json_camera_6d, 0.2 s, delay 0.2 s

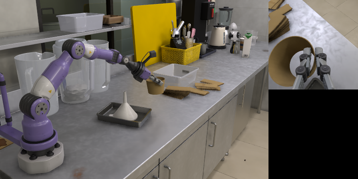R 113 -34 1238, 76 42 50, 33 42 -85, 7. Camera 1410, 0 -94 -35
{"arm": {"position": [0.113, -0.034, 1.238], "rotation": [0.565, -0.805, -0.180, 0.327, 0.419, -0.847], "gripper": 0.007}}

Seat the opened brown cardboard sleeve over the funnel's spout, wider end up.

{"arm": {"position": [0.030, -0.061, 1.197], "rotation": [0.567, -0.807, -0.165, 0.341, 0.412, -0.845], "gripper": 0.008}}
